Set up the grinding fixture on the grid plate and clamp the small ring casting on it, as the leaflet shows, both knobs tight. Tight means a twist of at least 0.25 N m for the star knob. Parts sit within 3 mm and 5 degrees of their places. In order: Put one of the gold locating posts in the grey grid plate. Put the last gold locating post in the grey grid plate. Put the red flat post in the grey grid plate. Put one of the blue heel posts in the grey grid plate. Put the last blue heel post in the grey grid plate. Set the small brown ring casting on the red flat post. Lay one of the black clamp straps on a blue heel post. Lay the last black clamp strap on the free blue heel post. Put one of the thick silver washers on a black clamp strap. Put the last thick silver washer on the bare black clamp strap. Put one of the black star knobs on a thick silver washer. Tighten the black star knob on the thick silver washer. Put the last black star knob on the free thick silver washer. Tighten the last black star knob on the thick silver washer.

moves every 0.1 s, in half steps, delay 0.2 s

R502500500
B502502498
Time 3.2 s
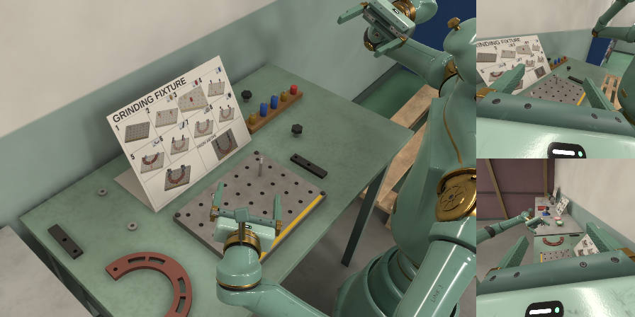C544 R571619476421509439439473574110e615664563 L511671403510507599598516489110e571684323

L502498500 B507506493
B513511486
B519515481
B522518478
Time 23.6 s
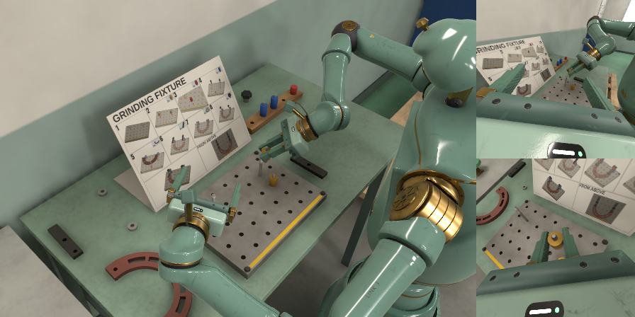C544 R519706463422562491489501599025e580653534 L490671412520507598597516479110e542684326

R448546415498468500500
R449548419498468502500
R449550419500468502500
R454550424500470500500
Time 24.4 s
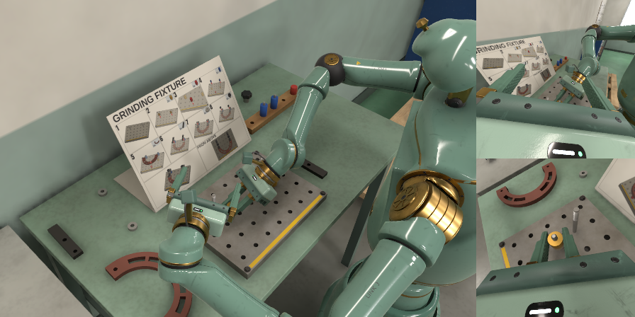C544 R498724430432561459450501586025e569664509 L490671412520507598597516479110e542684326

hold
hold
R498506500
R496510501
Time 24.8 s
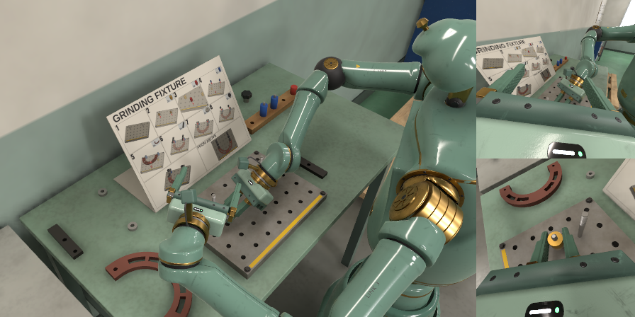C544 R498725429433561458448501585025e569664509 L490671412520507598597516479110e542684326

R498508500500500502500
R500506500
R502508502
R502512500
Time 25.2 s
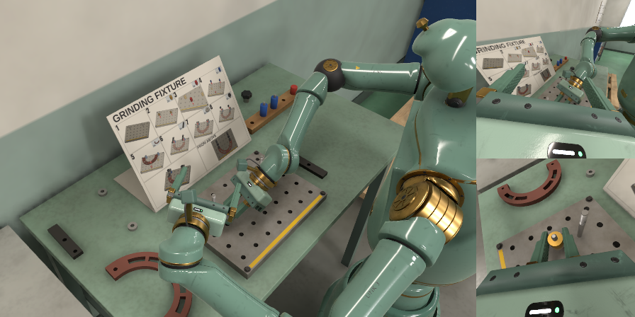C544 R497727429433561458448501585025e569666508 L490671412520507598597516479110e542684326

R502516500
R500518502
R500512502
R500506502
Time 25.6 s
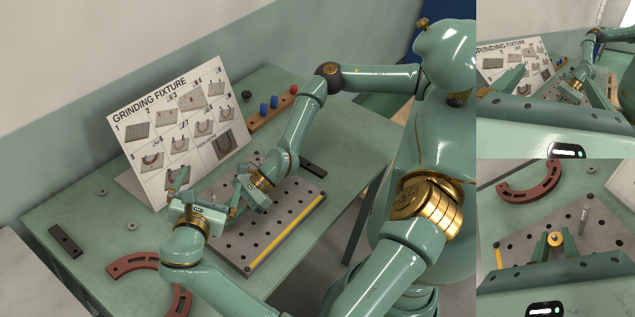C544 R497730428433561458448501585025e569669508 L490671412520507598597516479110e542684326

R500502500
hold
hold
R500502500500500500515
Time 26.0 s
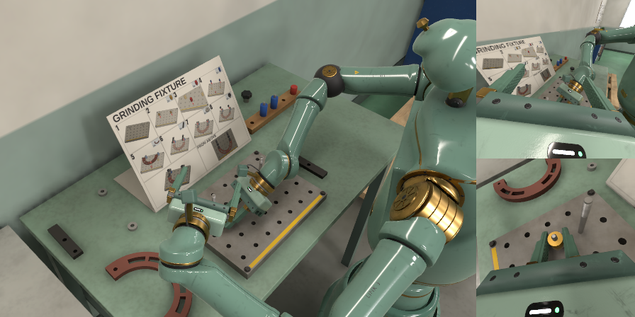C544 R497731429432561458448501585025e569670508 L490671412520507598597516479110e542684326

R500502502500500500512
hold
hold
hold
hold
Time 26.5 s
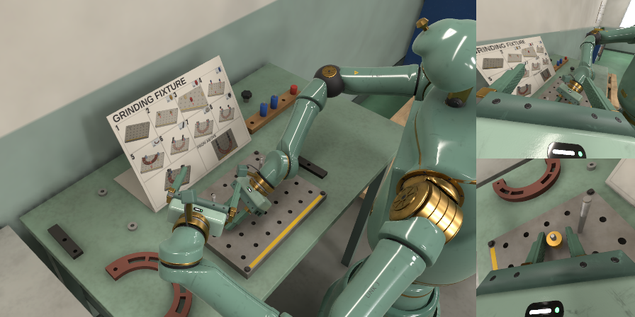C544 R497732429432561458448501585037e569670508 L490671412520507598597516479110e542684326

R500456500
R504420501500502500500
R523436512500506500500
R546474523500512498506
R569490537500518498500
